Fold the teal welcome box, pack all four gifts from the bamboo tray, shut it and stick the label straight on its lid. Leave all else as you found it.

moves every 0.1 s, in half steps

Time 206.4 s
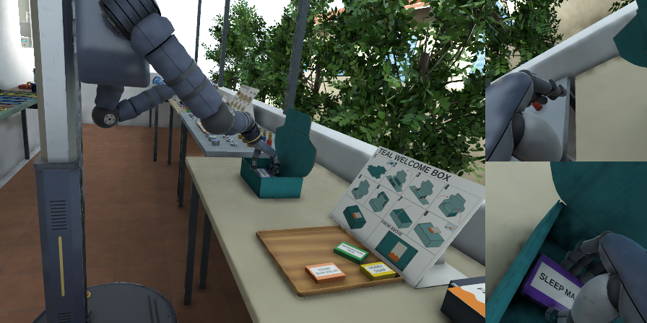C517 R531598557500600500596500527049t515515625i521580626m504580625r487577622l472590609e486535473 L481557601545589503418542461096t515512623i521399626m504394625r487393621l472396602e379557552

R500538500e508488507
R500520500t502518497i500490499m500494499e505494504
Re501498502
hold
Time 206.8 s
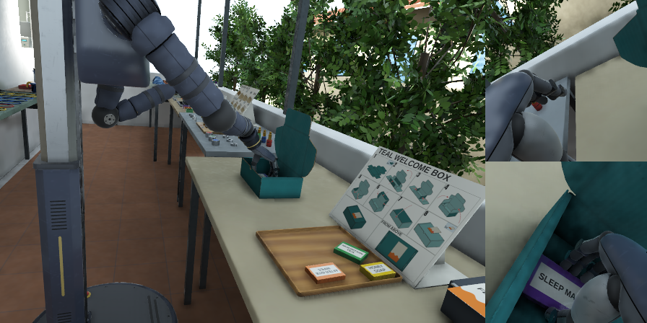C517 R532602557500600500596500527049t515515625i521580626m504580626r487577622l472590609e487534474 L481557601545589503418542461096t515512623i521399626m504394625r487393621l472396602e379557552

hold
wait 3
Rt501511498i500494499m500496499
Rt500502500i500499500m500499500
Rt500499500i500501500m500501500r500501500l500501500
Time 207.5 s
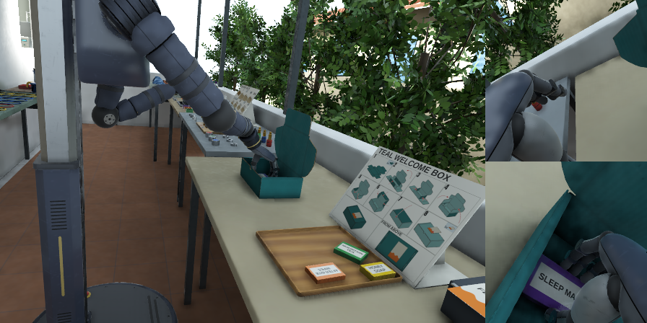C517 R532602557500600500596500527051t515514625i521581626m504581626r487577622l472590609e487534474 L481557601545589503418542461096t515512623i521399626m504394625r487393621l472396602e379557552

Rt500498500i500503500m500503500r500503500l500503499
Rt500497500i500504500m500504500r500505500l500504499
Rt500493500i500506500m500506500r500509500l500506498
Rr500508500
